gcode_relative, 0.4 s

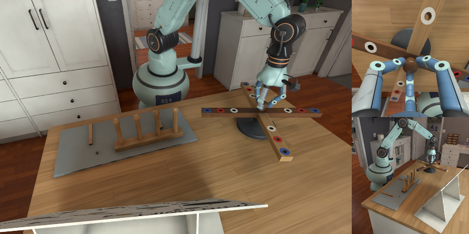R 453 236 113, 0 0 -100, -49 -87 0, 27, tips 0 -21 146, 19 10 146, -20 10 146. Base. Camera 896 -249 515, -74 25 -63, 32 95 0

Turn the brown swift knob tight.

G91 G1 X-0.6 Y-0.3 Z0.1 A0.0 B0.2 C0.2 S44.1
M100 (thumb) 0.0 -15.2 1.5
M100 (index) 14.7 8.9 2.5
M100 (middle) -14.4 9.2 2.7
